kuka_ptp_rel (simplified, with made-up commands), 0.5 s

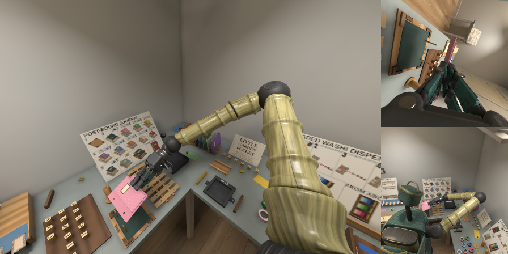R joints 122 45 42 122 8 -42 -26, 538 -14 157, -34 86 -38, -19 33 92, 4. Torso joints 559. Base. Head -29 30. Camera 129 -44 633, 76 -42 -50, -49 -87 0

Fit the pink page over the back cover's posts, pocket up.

PTP_REL {A1 -2.58, A2 -0.36, A3 -0.40, A4 0.01, A5 2.58, A6 0.97, A7 -2.75}
GRIP(0.0)
